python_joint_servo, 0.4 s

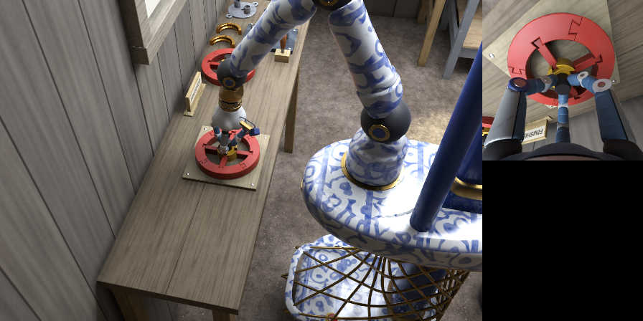R joints 13 23 10 124 -8 29 -28, 454 -29 61, 9 -1 -100, 86 51 7, 19, tips 0 -16 143, 14 9 145, -16 11 144. Torso joints 522. Base. Camera 173 880 1047, 17 -65 -74, -97 -24 -2
arm.servo_j([0.221, 0.395, 0.170, 2.160, -0.137, 0.506, -0.483])
arm.gripper.move(0.019)
arm.move_thumb(0.000, -0.016, 0.143)
arm.move_index(0.014, 0.009, 0.145)
arm.move_middle(-0.016, 0.011, 0.144)
torso.move(0.522)
base.move(0.000, 0.000, 0.000)

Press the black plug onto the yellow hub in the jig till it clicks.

arm.servo_j([0.226, 0.386, 0.174, 2.159, -0.132, 0.514, -0.486])
arm.gripper.move(0.043)
arm.move_thumb(0.000, 0.021, 0.113)
arm.move_index(-0.031, -0.018, 0.090)
arm.move_middle(0.029, -0.017, 0.093)
